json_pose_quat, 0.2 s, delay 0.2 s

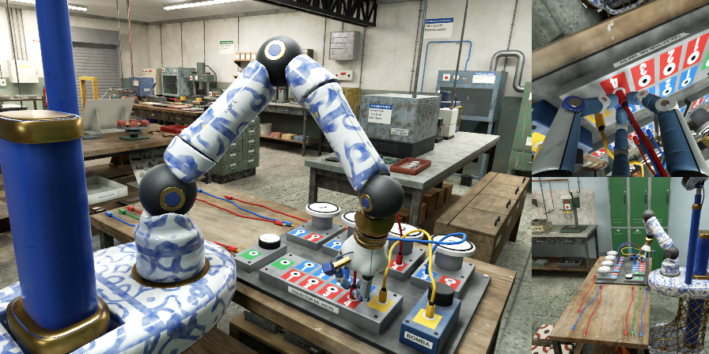R 299 -304 931, 28 25 -93, 70 61 37, 15, tips 0 -12 142, 14 10 145, -14 11 145. Base. Camera -371 -610 1363, 74 62 -26, 64 -76 3
{"arm": {"position": [0.299, -0.304, 0.931], "rotation": [0.077, 0.404, 0.895, 0.173], "gripper": 0.015, "thumb": [0.000, -0.012, 0.142], "index": [0.014, 0.010, 0.145], "middle": [-0.014, 0.011, 0.145]}, "base": [0.000, 0.000, 0.000]}

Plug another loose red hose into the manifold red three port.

{"arm": {"position": [0.269, -0.331, 0.970], "rotation": [0.025, 0.410, 0.909, 0.062], "gripper": 0.037, "thumb": [0.000, -0.026, 0.146], "index": [0.024, 0.014, 0.146], "middle": [-0.024, 0.014, 0.146]}}
